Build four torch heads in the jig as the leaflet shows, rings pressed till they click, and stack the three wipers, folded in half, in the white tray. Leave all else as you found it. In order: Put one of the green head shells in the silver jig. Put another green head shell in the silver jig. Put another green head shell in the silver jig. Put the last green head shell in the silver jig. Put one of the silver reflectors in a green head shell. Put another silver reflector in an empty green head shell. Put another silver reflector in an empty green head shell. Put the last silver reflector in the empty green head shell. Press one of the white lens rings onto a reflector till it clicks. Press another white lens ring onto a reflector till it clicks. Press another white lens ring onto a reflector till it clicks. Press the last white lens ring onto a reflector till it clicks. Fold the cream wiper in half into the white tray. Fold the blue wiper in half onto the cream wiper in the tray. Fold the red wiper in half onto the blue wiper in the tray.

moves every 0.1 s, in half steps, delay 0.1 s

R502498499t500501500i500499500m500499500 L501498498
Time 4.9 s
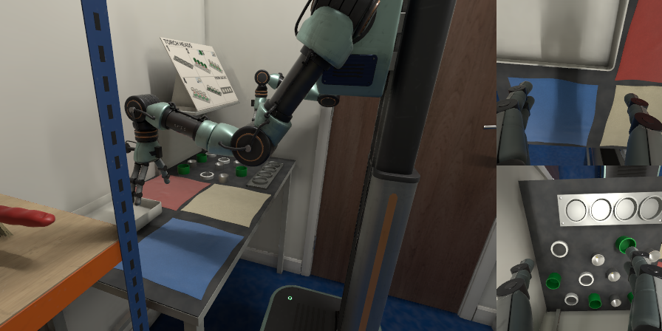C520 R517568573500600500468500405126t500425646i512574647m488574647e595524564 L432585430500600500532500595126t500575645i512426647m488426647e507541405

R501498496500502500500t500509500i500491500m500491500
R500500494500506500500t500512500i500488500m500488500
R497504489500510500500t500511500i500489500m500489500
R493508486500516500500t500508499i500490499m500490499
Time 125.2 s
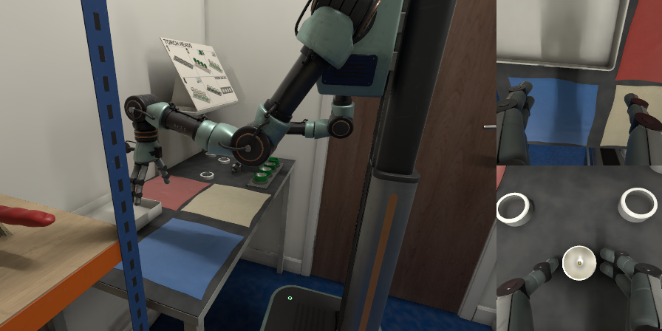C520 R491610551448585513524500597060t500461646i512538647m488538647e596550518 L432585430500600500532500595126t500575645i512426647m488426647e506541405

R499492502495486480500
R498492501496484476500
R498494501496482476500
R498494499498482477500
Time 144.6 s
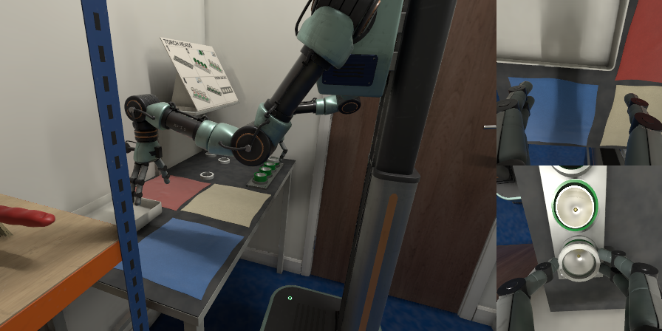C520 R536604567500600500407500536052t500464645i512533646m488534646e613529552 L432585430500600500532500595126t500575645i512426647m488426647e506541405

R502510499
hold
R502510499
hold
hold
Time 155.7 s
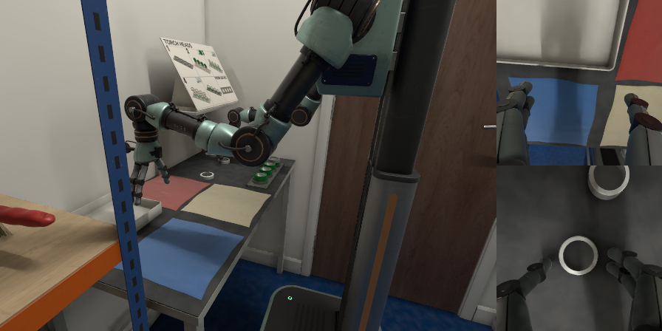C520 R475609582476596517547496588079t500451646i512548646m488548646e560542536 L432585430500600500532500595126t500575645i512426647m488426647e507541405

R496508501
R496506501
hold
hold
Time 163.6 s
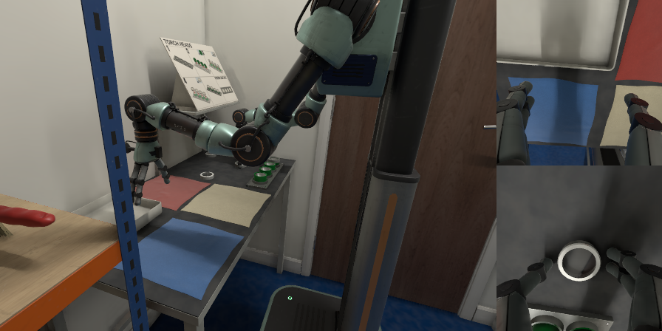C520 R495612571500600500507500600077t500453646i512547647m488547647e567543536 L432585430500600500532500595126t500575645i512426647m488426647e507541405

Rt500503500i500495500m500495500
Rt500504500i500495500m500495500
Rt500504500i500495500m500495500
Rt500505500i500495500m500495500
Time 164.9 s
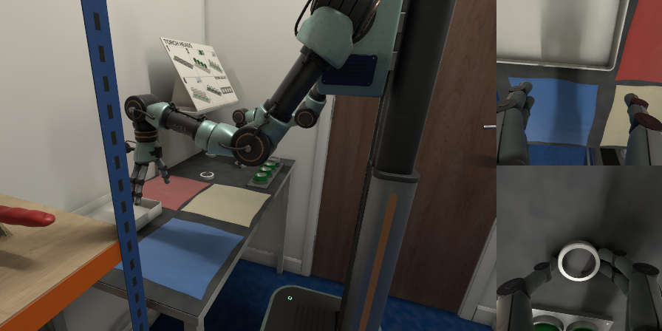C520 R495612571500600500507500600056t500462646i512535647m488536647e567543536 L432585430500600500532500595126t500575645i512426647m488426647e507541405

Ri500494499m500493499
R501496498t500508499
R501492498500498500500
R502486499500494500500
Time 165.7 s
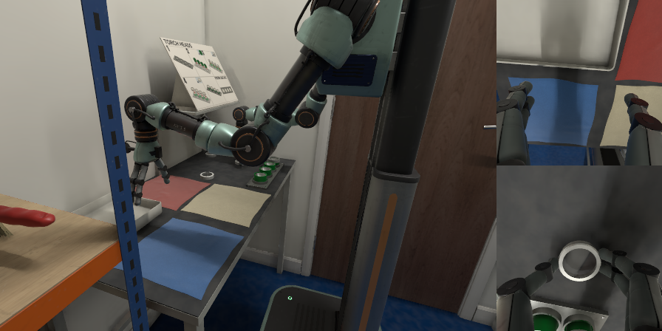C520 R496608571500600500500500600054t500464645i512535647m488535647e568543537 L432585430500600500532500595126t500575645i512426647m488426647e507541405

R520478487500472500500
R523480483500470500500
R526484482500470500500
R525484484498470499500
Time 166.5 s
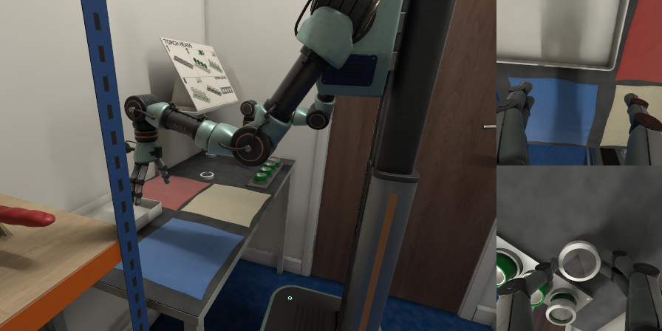C520 R505601565500600500458500591054t500464645i512535647m488535647e580545537 L432585430500600500532500595126t500575645i512426647m488426647e506541405

R527484484500470500500
R527486483500470500500
R528490481498468499500
R530492481498468499500
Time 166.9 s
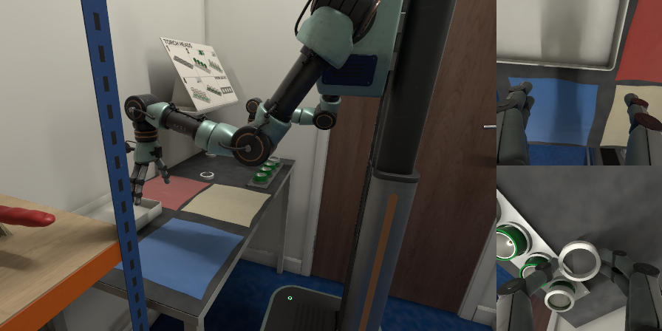C520 R511598561500600501438500578054t500464645i512535647m488535647e587545538 L432585430500600500532500595126t500575645i512426647m488426647e506541405

R532494482500470500500
R534498480500470500500
R536498481500470500500
R537498479500470500500
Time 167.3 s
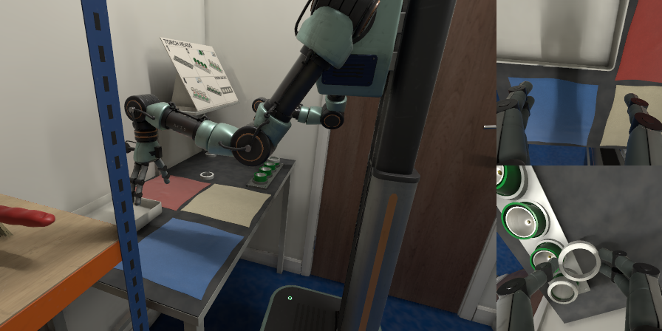C520 R517597557500600500421500562054t500464645i512535647m488535647e595544538 L432585430500600500532500595126t500575645i512426647m488426647e506541405

R537500479500470500500
R532502482500474500500
R532502482500478500500
R527502484498486499500
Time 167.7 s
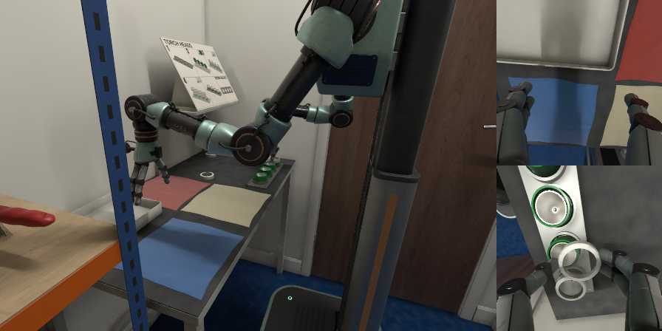C520 R525597553500600500410500543054t500464645i512535647m488535647e603542538 L432585430500600500532500595126t500575645i512426647m488426647e506541405

R522502487498492499500
R515502492
R510502494
R505500495
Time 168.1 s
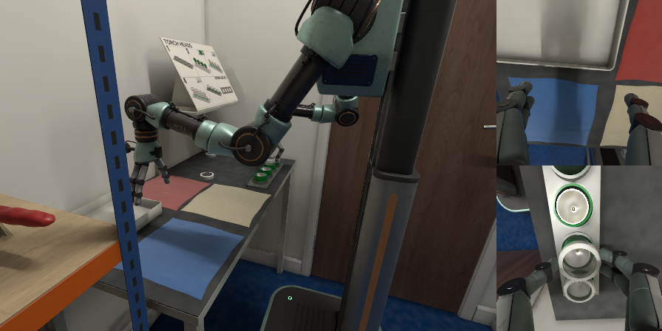C520 R530598551500600500407500536054t500464645i512535647m488535647e608540538 L432585430500600500532500595126t500575645i512426647m488426647e506541405

hold
hold
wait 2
R501500498
R501502498502500501500
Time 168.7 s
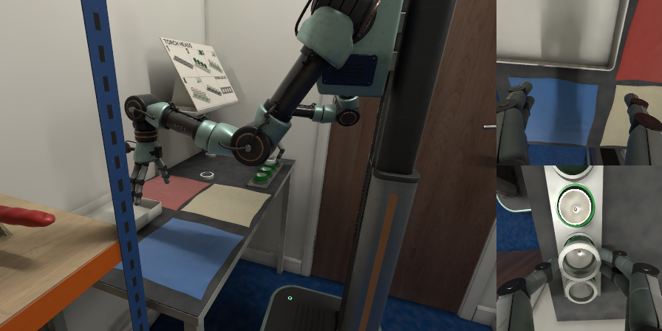C520 R530599550500600500407500536054t500464645i512535647m488535647e609540538 L432585430500600500532500595126t500575645i512426647m488426647e506541405

R502504499
R502506499
R502508499
R501508498
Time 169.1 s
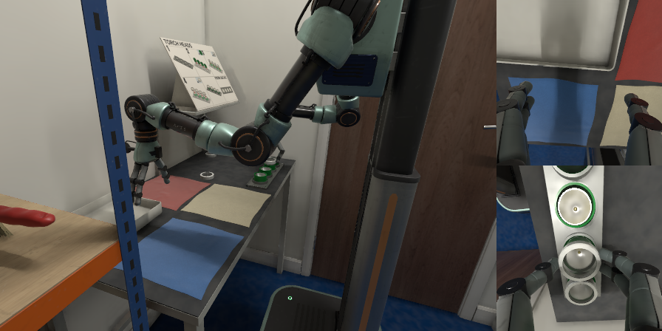C520 R530600550500600500407500536054t500464645i512535647m488535647e609541536 L432585430500600500532500595126t500575645i512426647m488426647e506541405

R501508498
R501506498
R502506499
R502506499
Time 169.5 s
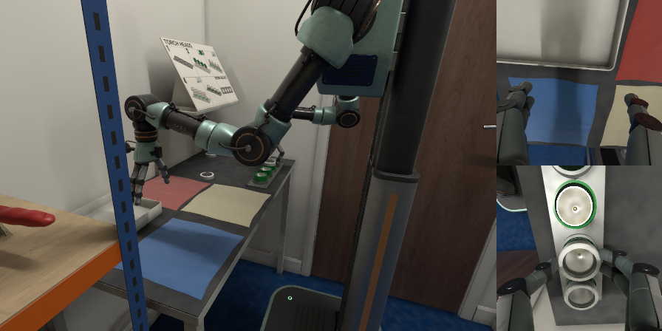C520 R530602550500600500407500536054t500464645i512535647m488535647e608541535 L432585430500600500532500595126t500575645i512426647m488426647e506541405

R502504499
R502502501
hold
R501500498
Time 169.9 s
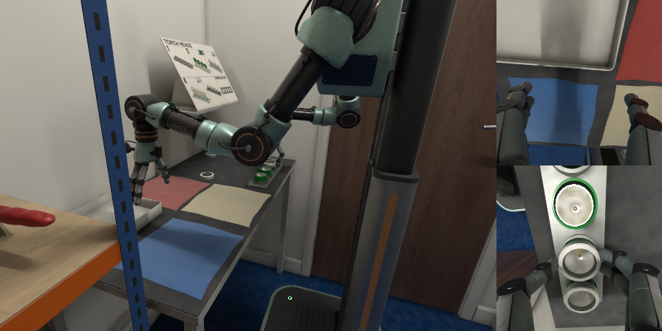C520 R530603550500600500407500536054t500464645i512535647m488535647e608542534 L432585430500600500532500595126t500575645i512426647m488426647e506541405

hold
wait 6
R502500501t500515498i500488498m500487498
Rt500524494i500481496m500480496
Rt500529491i500478494m500476494
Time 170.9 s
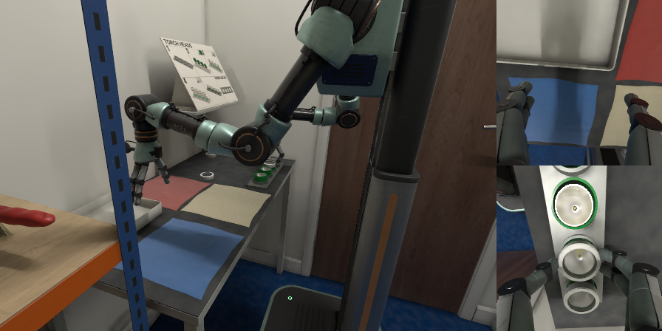C520 R530603550500600500407500536053t500464645i512534647m488535646e608542534 L432585430500600500532500595126t500575645i512426647m488426647e506541405

Rt500529491i500477494m500476494
R501500498t500529491m500476494
R501502498
hold
R502504499
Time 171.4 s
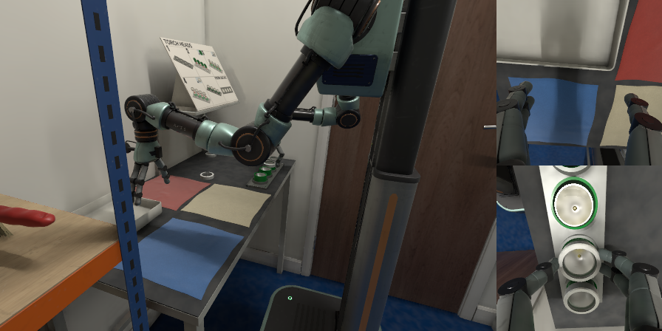C520 R530604550500600500407500536052t500465645i512533646m488534646e608542534 L432585430500600500532500595126t500575645i512426647m488426647e506541405

R502506499
R502506499
R502508499
R502510501
R502512501
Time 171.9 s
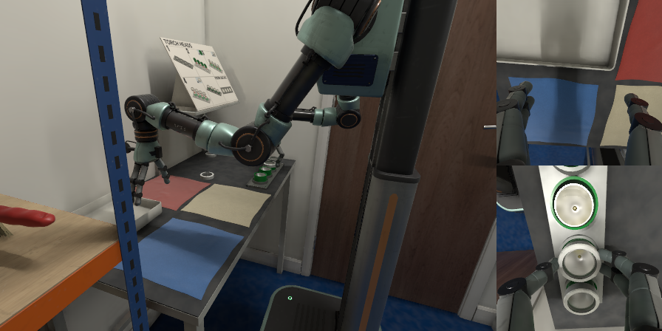C520 R530604550500600501407499536052t500465645i512533646m488534646e608542534 L432585430500600500532500595126t500575645i512426647m488426647e506541405

R502514499
R502516499
R502518501
hold
R502518499
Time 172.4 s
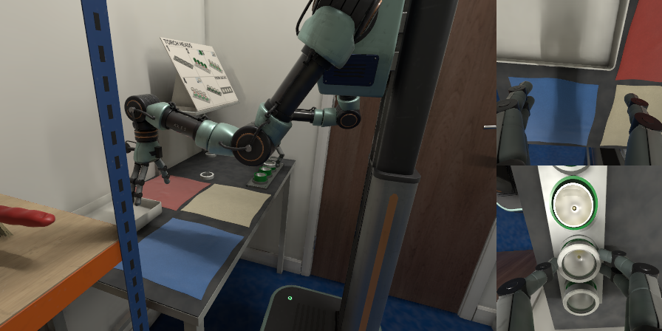C520 R530604550500600501407499536052t500464645i512533646m488534646e608542534 L433585429500600500532500595126t500575645i512426647m488426647e506541405

hold
R504520499
hold
R504518499
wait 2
Rt500526493i500482497m500481497
R504516499t500523494i500485497m500483497
R504514499t500521495i500486498m500485498
R504512499t500519496i500488498m500486498
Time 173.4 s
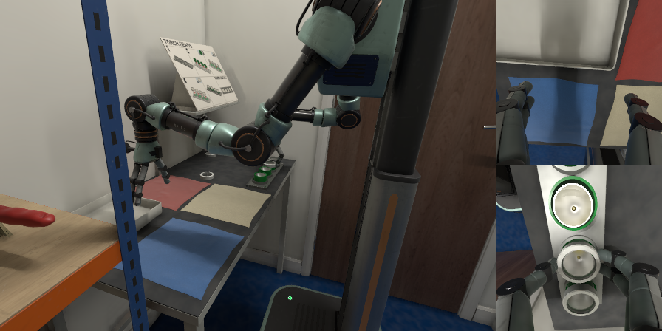C520 R530604550499600501407499536052t500464645i512532645m488533646e608542533 L433585429500600500532500595126t500575645i512426647m488426647e506541405

R504508499t500518497i500488499m500487499
R504504499i500489499m500488499
R504500499t500517497
R502498499t500516497
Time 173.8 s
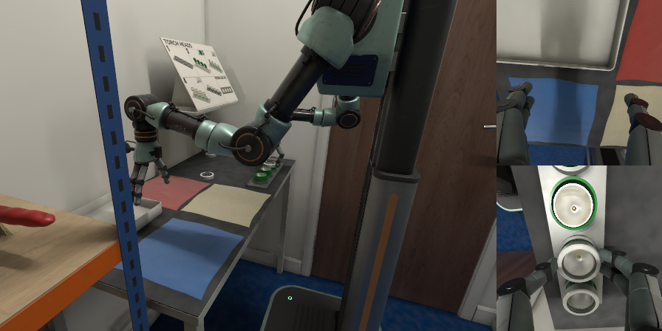C520 R530604550500600501407499536053t500464645i512533646m488534646e608542534 L432585430500600500532500595126t500575645i512426647m488426647e506541405

R502496499
R502494499t500515497
hold
R502496499
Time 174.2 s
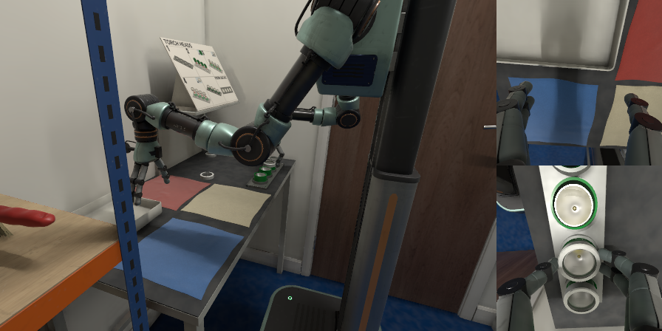C520 R530603550500600500407500536053t500464645i512534646m488535647e608542534 L432585430500600500532500595126t500575645i512426647m488426647e506541405

Ri500489498
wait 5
R501500498
R501502498
R500502500
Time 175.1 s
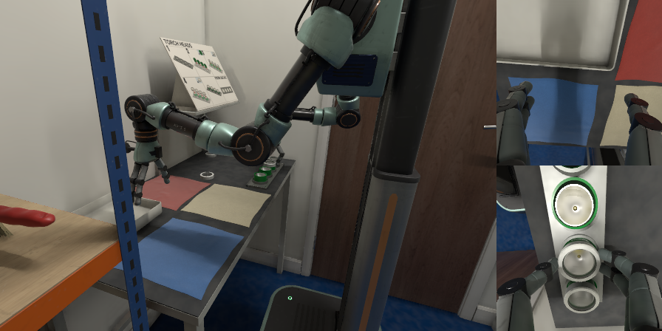C520 R530603550500600500407500536053t500464645i512534646m488535647e608542534 L432585430500600500532500595126t500575645i512426647m488426647e506541405

hold
R502500499
hold
hold
Rt500511498i500491498m500491498
